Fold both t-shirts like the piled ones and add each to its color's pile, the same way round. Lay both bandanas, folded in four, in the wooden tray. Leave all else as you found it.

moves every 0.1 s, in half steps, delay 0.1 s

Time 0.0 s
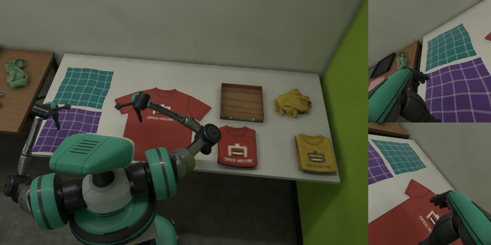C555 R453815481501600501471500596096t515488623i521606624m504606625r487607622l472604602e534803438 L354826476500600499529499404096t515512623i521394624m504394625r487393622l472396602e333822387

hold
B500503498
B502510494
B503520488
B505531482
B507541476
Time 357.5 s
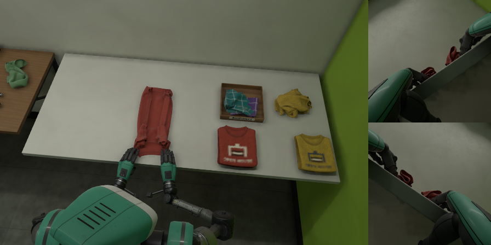C555 R483878445489553584493415552096t515492624i521602625m504603625r487603622l472601604e547829349 L446877447527552581483585450096t515508624i521397625m504395625r487397622l473401605e366840350

Rm500499500
Li500502501m501505501
Rm501498500 Li500503501m500506501
R500504500 L500504500
R501504494500500500500m501497501 L499504496m500507501
R500506488i500498500m500497501 L500506488500500500500i500503501
R497506478502500500500 L500506480i500504501m500507501
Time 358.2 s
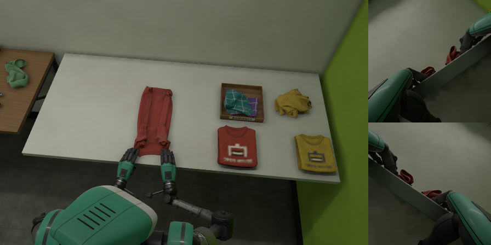C555 R483878445489552584493415552096t515492624i521603625m504604625r487603622l472601604e547829349 L446878447527552581484585451096t515508624i521396625m504395625r487397622l473401605e366840350

R498506472504500501500 L498508472502500500500m500508501
R497506466504500501500i500498500m500496500 L497508468504500499500
R497508468504500499500i500498500 L497508468504500499500m500508501
R497508468504498499500i500498500 L498508470504500499500l499497499
R497508468504498499500i500498500e505502493 L498508470m500509501
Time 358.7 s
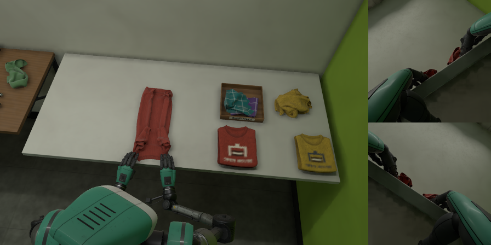C555 R482878438489549587494413548096t515492624i521602625m504603625r487603622l472601604e548831346 L446878441527549583485587454096t515508624i521397625m504396625r487397622l473401605e365841347

R497508466504500501500i500499499e505502493 L497510468502500500500i500504501
R495508468i500500499m500497501 L497510468504500497500
R496508470502500500500i500501499 L498510472m500509501e493498495
R499508474502500500500i501502499 L497510476502502500500e493496497
R500508480502500500500i501502498 L498508482m500510501
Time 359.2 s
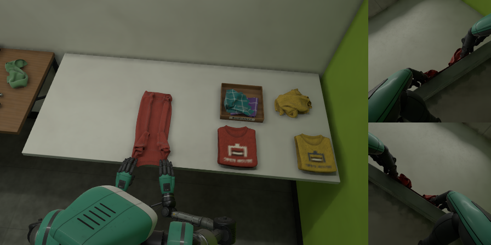C555 R481878430488545588494411545096t515492624i521603625m504603625r487603622l472601604e549831343 L445878434528545585487590458096t515508624i521397625m504396625r487397622l472398604e363841344

R499508486i501502498 L499508486500500500500
R498506490i500503498m500495500 L500508492m501510501
R499506496i500503498 Lm501510501
Ri500503498 L500508498m501511501
Ri500503498
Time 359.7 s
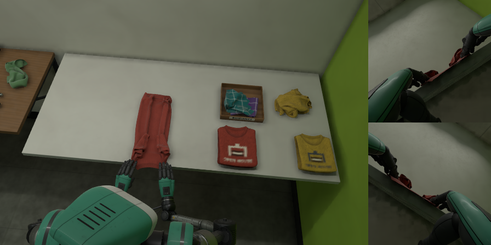C555 R481879427488544589494410543096t515492624i521605624m504604625r487603622l472601604e549832342 L445878431528543586487590459096t515508624i521398625m504396625r487397622l472398604e362841344

Ri501503498m500494501
Ri501504498m500493501
Ri501504498
R500498500i500504498 L500502498
R498492500i500504498m499492501 L500498498i499504501m500512500
R498484502i500503498 L498490500
R497480507500500500500i500499500m500494500 L499484504
R499484516i500498501m500497500 L500488510i500499500m500507501
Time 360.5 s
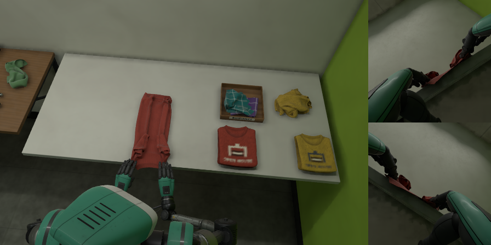C555 R481877428488544589494410544095t515492624i521605624m503598626r487603622l472601604e550831342 L445876431528544585486590459091t515508624i520401626m504403625r487397622l472398604e362840343

R503492524i500499501m501503500 L501494516i501497500m500503501
R503500526m500505500 L502500518i501497499m500499500
R503504522m500505500 L501506516m500497500
R501512514 L500512510m499496500
R501516506 L500516502m499496500
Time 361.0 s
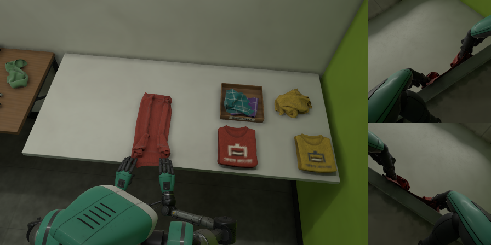C555 R481876433488544589494410544095t515492624i521602625m504601626r487603622l472601604e549831344 L445876435528544585486590458091t515508624i521402626m504403626r487397622l472398604e362840345

R500516500 L500516500m500497500
R500512500 L500514500i500496499m500498500
Rm500500499 Li500497499
Rm501498500
Ri500498501m501497500
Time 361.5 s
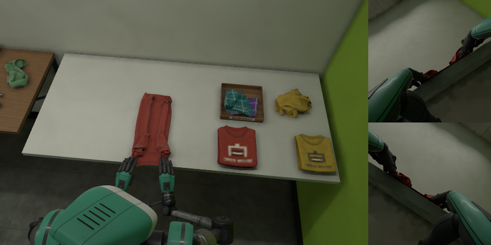C555 R481879433488544589494410543096t515492624i521604625m504605625r487603622l472601604e548832344 L445878435528543586487590459096t515508624i521397625m504395625r487397622l472398604e364841345

Lm500504501
Rm500496500
Ri499497501 Li500501500m500505501
R500504500 Lm500505500
R499504496i499497501m500496501 L500506498
R498504490500500500500 L499506494500500500500m500505500
R499504484502500500500i500496501m500495501 L500508488
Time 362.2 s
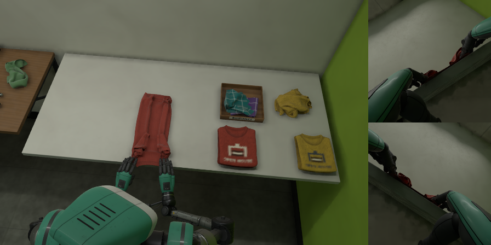C555 R481879433488543589494410543096t515492624i521603625m504604625r487603622l472601604e547832344 L445878435528543586487590459096t515508624i521398625m504396625r487397622l472398604e364841345

R498506480502500502500 L499508484502500500500i500500499m500505501
R498506480502500502500 L498508482i501499499
R498506480m501495501 L499508486i501498499
R499506484 L498508490500500500500i501498498m500506501
R500506490500500500500m501494501 L498508492i501497498
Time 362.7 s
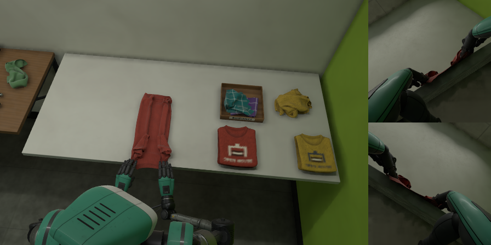C555 R481879429488541590495409541096t515492624i521603625m504604625r487603622l472601604e548833342 L445878432529541587487591461096t515508624i521397625m504396625r487397622l472398604e363841344

Li501497498m500507501
Ri500495502 Li500497498
Rm500493500 Li500496498m501508501
Li500496498m501509501
R500506498 Li500495497
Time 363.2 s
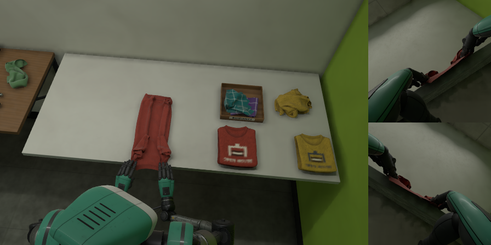C555 R481879428488540591495408540096t515492624i521603625m504603625r487603622l472601604e548833342 L445879431529540587488591461096t515508624i521396625m504395625r487397622l472398604e363841344

Li500495497m500510501
Li500495497
Li500501500
Li500502501m500511501
Li500502501
Lm500511501
Rm499494501 Lm500512501
Li500502501
R502500498
R505490495496498499500 Lm500512500
R513482495491498498500 Li500502500m500512500
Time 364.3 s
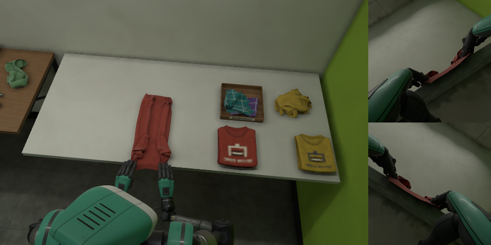C555 R481878427488540591495408540095t515492624i521601626m504602625r487603622l472601604e548833342 L445878431529540587488592462096t515508624i521397625m504396625r487397622l472398604e363841344

R525476495489500498500i500498500e538472494
R534478497492500500500i500501499m501499500 Lm501512501
R541484500494500499500i500505499m501504500
R543492501496500499500i500507498m500505499
R545492501496500499500i500507498 Lm500511501
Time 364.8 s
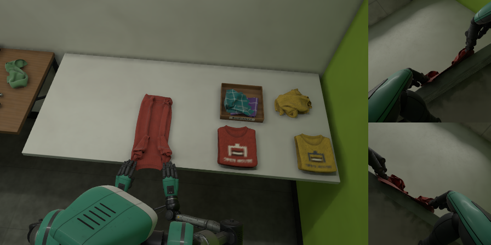C555 R487874426488547588494411546090t515492624i521595627m504598626r487603622l472601604e556827340 L445878431529540587488592462095t515508624i521399626m504398625r487397622l472398604e363841344

R546494503
R544492505496500501500m500501500 Li501500499
R538492515496500501500 Li501498499
R530490524494500499500 Li501497498
R523490534 Li500496498
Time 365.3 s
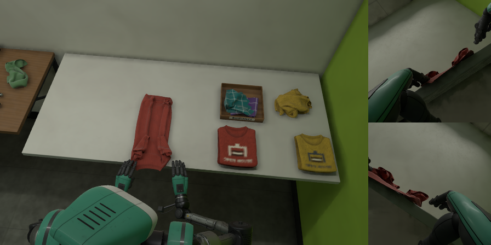C555 R498872427488550586493413549095t515492624i521600626m504602625r487603622l472601604e563822336 L445878431529540587488592462095t515508624i521399626m504398625r487397622l472398604e363841344

R517490541496500499500 Li500496498
R513492544e496490519 Li500495497
R509494543496500501500e494492522 Li501495497
R495496536 Li501494497
R475500528 Li500498499
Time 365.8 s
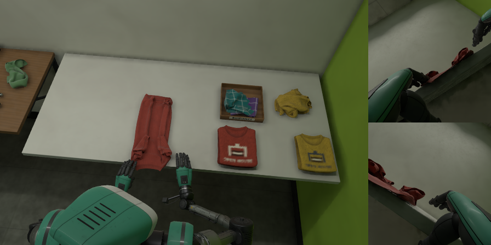C555 R503870437488553584493415552095t515492624i521600626m504602625r487603622l472601604e563819339 L445878431529540587488592462096t515508624i521397625m504398625r487397622l472398604e363841344

R461500516 Li500501500
R457500509
R456502503 Lm500511502
R456504503
R456504503 Li499500500
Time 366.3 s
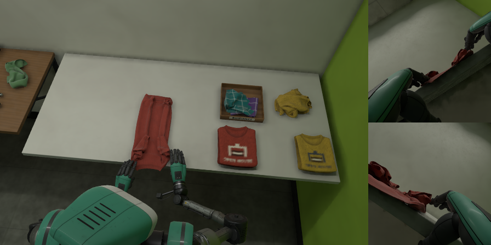C555 R494870441488553584493415553095t515492624i521600626m504602625r487603622l472601604e558822344 L445878431529540587488592462095t515508624i521398625m504398625r487397622l472398604e363841344

R455504501 Lm501511501
R455506499e475514517
R457510499e473512518
R463514498 Li500499499
R471518496
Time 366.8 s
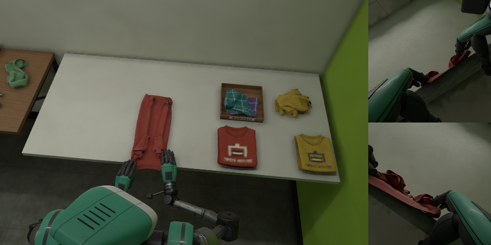C555 R483872441488553584493415552095t515492624i521600626m504602625r487603622l472601604e552826347 L445878431529540587488592462095t515508624i521398625m504397626r487397622l472398604e363841344

R483518495 Li500499499
R493516497 L500508500m500511500
R498512498
Li501498498
R500502500 Li501497498
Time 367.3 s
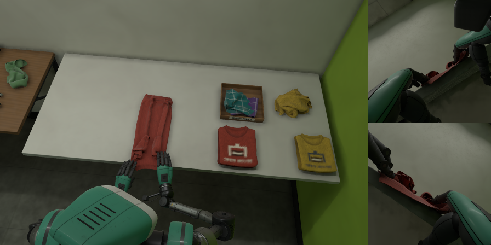C555 R478875440488553584493415552095t515492624i521601626m504602625r487603622l472601604e548829348 L445878431529540587488592462095t515508624i521399626m504398625r487397622l472398604e363841344

Ri501502499 Li501496498
Li501495498
Ri501503499 Li500495497
R500502502 Li500494497
R500504502 Li500494497
Ri500503499 Li500499499
Li500501500
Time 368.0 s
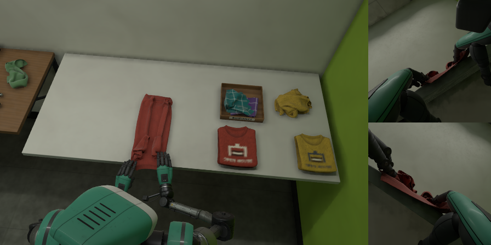C555 R478876440488553584493415552096t515492624i521602625m504603625r487603622l472601604e548829348 L445878431529540587488592462096t515508624i521396625m504397625r487397622l472398604e363841344

Ri500502499 Li500501500
Ri500501499
R500498500i500501499 L500506500
R500496500i500503498 L498502500
R502494498502500500500i500504498 L498496500
R502492491504500499500i500505497 L498490502495502503500
R503494485506500501500i501506497 L499486504m500509501
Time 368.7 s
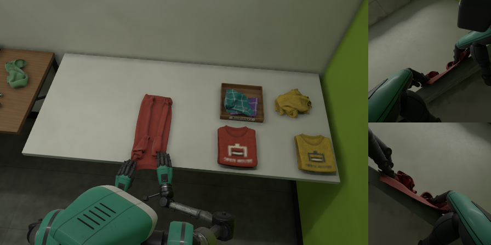C555 R479875440488552584493415552095t515492624i521602626m504603625r487603622l472601604e548829348 L445877431529540587488591462093t515508624i521400626m504400625r487397622l472398604e363841344

R504496479506500501500i500503499 L499488506496500501500m500506501
R505500476506500501500i500501500 L500494508m500502501
R505502474506500501500i500499500 L500496510498500500500m500499500
R505506476506500501500 L500498510498500500500m500498500
R502512481506500501500 L500502508m500496500
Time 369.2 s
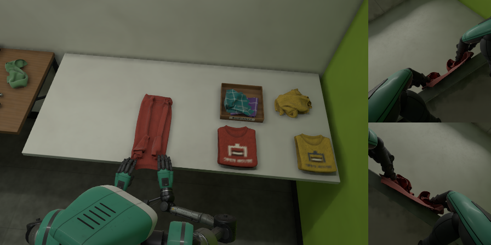C555 R480874435488548587493412547096t515492624i521603625m504603625r487603622l472601604e550830345 L445875433529543585486590459090t515508624i521401626m504405626r487397622l472398604e361840344

R501516487506500501500 L499510506m500494499
R498518492 L501514504m500495499
R500518498 L500514502m500496499
R500514500 L500512500
R500510500500500500500 L500510500i500497499
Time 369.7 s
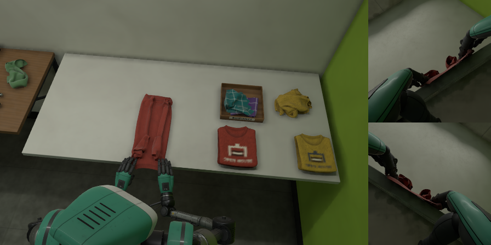C555 R480878432488544589494410544096t515492624i521603625m504604625r487603622l472601604e548832344 L445877434529543585486590459094t515508624i521400626m504398625r487397622l472398604e363840345

Rm500497501
Rm500495501
Ri500497501
Ri500496502m501493501 Lm500502501
R500506500 L500506500
R499506496500500500500i500495502m501492501 L500506498i500501500m500503501
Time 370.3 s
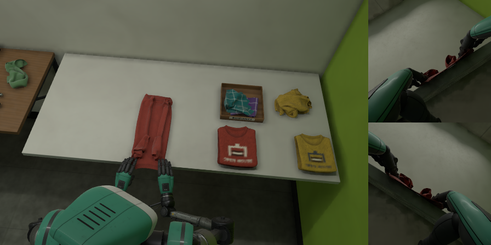C555 R480878432488543589494410543096t515492624i521604624m504606625r487603622l472601604e547832344 L445878434529543586487590459096t515508624i521397625m504396625r487397622l472398604e363841345

R498506492m500492501 L501506494500500500500
R498506488500500500500m500491501 L500506490m499504501
R499508484502500500500 L499508486502500500500
R499508484i500495502m500491501 L499508486i501500499m500505500
R499508486500500500500 L500508490502500500500i501499499
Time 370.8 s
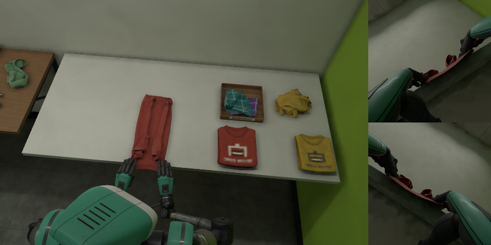C555 R480878430488541590494409541096t515492624i521603625m504605625r487603622l472601604e547833343 L445878433529542586487591460096t515508624i521397625m503396625r487397622l472398604e363841344

R500508490500500500500m500490501 L498506492i501499499
R501508494i499496501 L499506494i500498499m500505501
R501508496 Li500497498m500506501
Rm500490500 Li500496498
Li500496498
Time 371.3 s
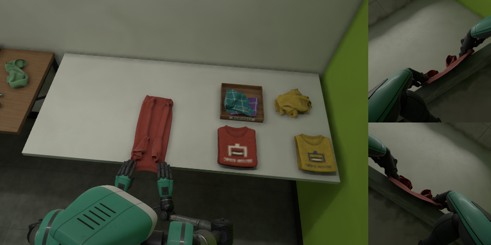C555 R479879428488540591495408539096t515492624i521602625m504604625r487603622l472601604e547834343 L445878431529540587488592462096t515508624i521397625m504396625r487397622l472398604e363841343

Li500496498m501507501
Rm501490501 Li500495498
R500506498t500504500i500494501m500496501r500496500l500496502 L500504500t500495500i500502499m500502500r500505500l500501501
R500504500500500500500t500505500i500494500m500498500 L500500500500500500500i500504500m500501500
R500500500t500505500i500499500m500499500r500496500l500496502 L500498500502500500500t500495500i500506501r500505500l500503501
R500498500502500500500t500504500r500495500l500496502 L500496500t500496500i500509501r500505500l500504502
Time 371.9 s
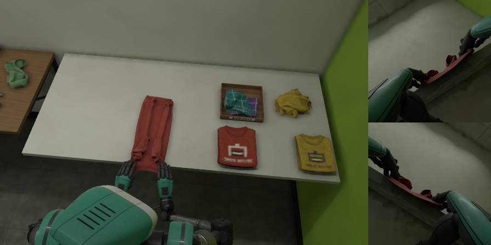C555 R479878428488539591495408539092t515496624i521601625m504604625r487600622l472597606e547834342 L445878431529540587488592462092t515503624i521398624m504395625r487401621l472400605e363841343

R500494500t500505500i500500501l500496502 L500494502504500499500t500495500i500509501r500505500l500505502
R500494500502500502500t500505500r500495500l500496502 L500492502t500495500r500505500l500505502
R500492502504500501500t500504500r500495500l500496501e500496508 L500494500504500499500t500495500i500508501r500505500l500505502
R500492502t500505500i500501500r500495500l500495501 L500492500t500495500i500507500r500505500l499506501
R498492502504500499500t500505500i500502499r500495500l500496500 L500492502504500499500t500495500i500506500r500505500
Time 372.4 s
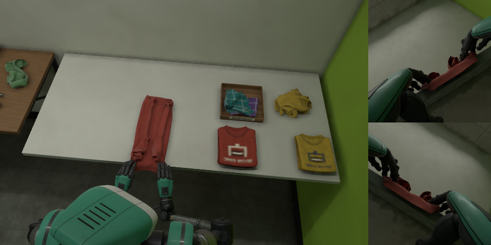C555 R479877428487537592495407536085t515503624i521602626m504603625r488593622l473589609e547833343 L445877431529537588488593465080t515496624i521406625m504396625r487409621l473410609e363841344

R498492500t500504500r500495500l500499499 L500492502t500496500i500506500r500505500l500504500
R500492500504500501500t500504500r500495500l499501499 L502492502504500499500t500496500i500507500r500505500l500504500
R500492502t500504500r500495500l499503498 L500492502t500496500i500506500r500505500l500504500
R500492502504500501500r500495500l499503498 L500492502504500497500t500496500i500506500r500505500l500504500
R498492502t500503500r500495500l499504498 L500492500t500496500i500506500r500505500l500504500
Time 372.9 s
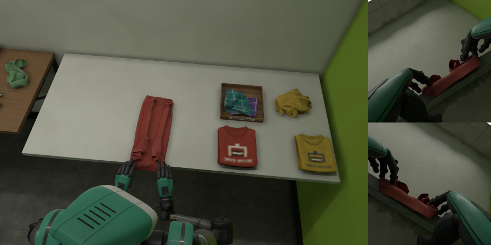C555 R479875428487534593495406534077t515510624i521600626m504603625r488585622l473582611e547833344 L445875432529535589489594467069t515490624i521416625m504396625r487417621l473418609e363841344

R500492500504500501500t500503500r500495500l499508498 L502492500504500499500t500496500i500506500r500505500l500504500
R500492500t500503500r500495500 L500492500504500499500i500505500r500505500l500504500
R500492500504500499500t500503500r500495500 L500492502504500499500t500497500i500505500r500505500l500504500
R498492502504500499500t500503500r500495500 L500492502504500499500t500497500i500505500r500505500l500504500
R498492502r500495500 L502492500504500499500t500497500i500504500r500505500l500504500
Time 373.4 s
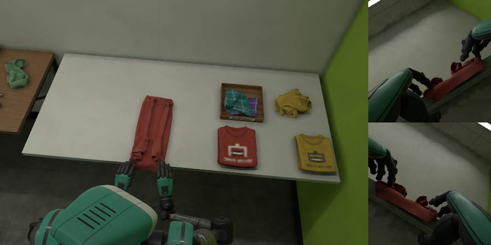C555 R479873429487531594495405531073t515514625i521600626m504603625r488577622l472590609e547833344 L445872432530531590490595470059t515485624i521424625m504396625r487425621l473425609e363841344

R500492500502500502500t500502500r500495500 L502494500t500497500i500504500r500505500l500504500
R500492500504500501500t500502500r500495500 L500492500504500497500t500497500i500504500r500505500l500504500
R500492500t500502500r500495500 L500492502t500497500i500504500r500505500l500505500
R498492502504500499500t500502500r500495500 L500492502504500499500t500496500i500504500r500505500l500505500
R498492500504500501500t500502500r500495500 L502492500t500496500i500504500r500505500l500505500
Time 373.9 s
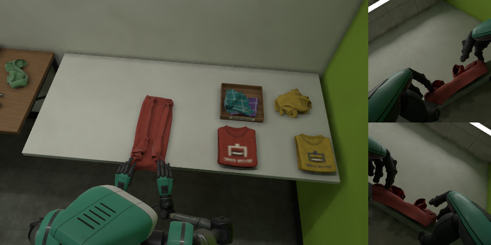C555 R479871429487529595496404528070t515517625i521600626m504603625r488569622l472590609e547833344 L445871432530528591491596473052t515480624i521431625m504396625r487433621l473432609e364841345

R500492500504500501500t500502500r500495500 L500492500504500499500t500496500i500504500r500505500l500505500
R500492500r500495500 L500492500t500496500i500504500r500505500l500505500
R500492502504500499500t500502500r500495500 L500492502504500499500t500496500i500504500r500505500l500505500
R498492502r500495500 L500492502504500499500t500496500i500504500r500505500l500506500
R498492500504500501500t500502500r500495500 L500494500t500496500i500504500r500505500l500506500
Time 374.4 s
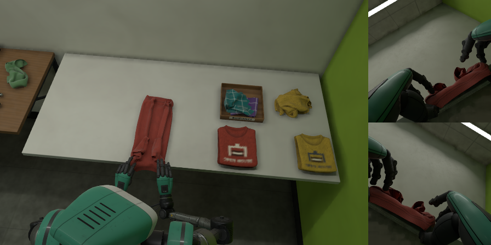C555 R479869430487525596496403525067t515519625i521600626m504603625r488562622l472590609e547833344 L446868433530525592492597476043t515474625i521437625m504396625r487440622l473440609e364841345

Rr500495500 Lt500496500i500504500r500505500l500506500
Rt500502500r500495500 Lt500496500i500504500r500505500l500506500
R500500500t500502500r500495500 Lt500496500i500504500r500505500l500506500
Rt500502500r500495500 Lt500496500i500504500r500505500
Rt500502500r500495500 Lt500496500i500505500r500505500
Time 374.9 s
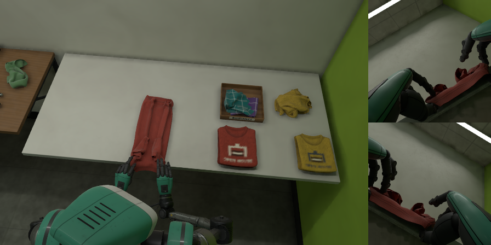C555 R479868430487524596497403524065t515522625i521600626m504603625r488554622l472590609e546833345 L446868432530525592492597477033t515468625i521443625m504396625r487448622l472449610e364841345

Rt500502500r500494500 Lt500495500i500505500r500504500
Rt499502500 Lt500495500i500505500
Rt499502500 Lt500495500i500505499
Rt500503500 Lt500495500i500506499
Rt500503500 Lt500494499
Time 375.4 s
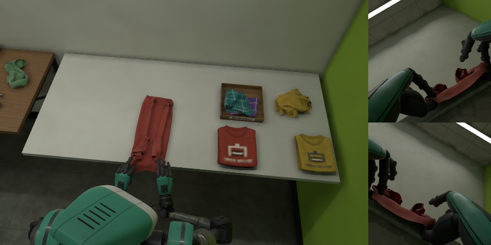C555 R479868429487524596497403524062t515524625i521600626m504603625r487549622l472590609e546833345 L446868432530525592492597477025t515463625i522449626m504396625r487453622l473450610e364841345

Rt500503500 Lt500492499
Rt500503500 Li499502499r500498500l499499500
Rt500503500 Lt502481493i498510496m500505501r500476500l499482500
Rt500503500 Lt504468484i497519492m500510501l500477500
Rt500503500 Lt506460476i497525488m500513501
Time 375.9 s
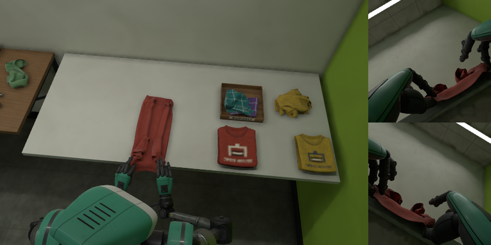C555 R479868429487524596497403524057t515529625i521600626m504603625r487549623l472590609e546833345 L446868432530525592492597477020t514458625i522447626m504399626r487440622l471441610e364841345

Rt500503500 Lt507462477i496526487m500510500r501495500l501493499
Lt508462478i497527487m500506500r500501500l500500499
Rt500502500 Lt508461478i496528486m500504499r500503500l500502500
Rt500503500 Lt510468482l500502500
Rr500498499 Lt512480489i497519489m500502499r500503500l500502500
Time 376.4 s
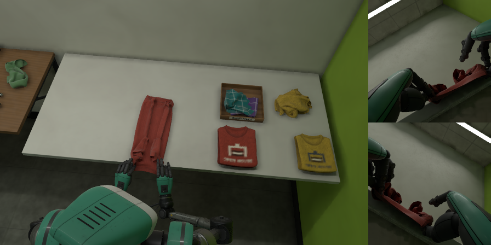C555 R479868429487524596497403524054t515533625i521600626m504603625r487549623l472590609e546833345 L446868432530525592492597477000t509432613i521459622m504413626r487432622l472430609e364841345

Rt500503500 Lt508492497i499509494m500502500l500502500
Rt500503500 Ll500502500
Lt509490494
Rt499503500 Lt511487492m500502499r500502500l500503500
Rt499503500 Ll500502500
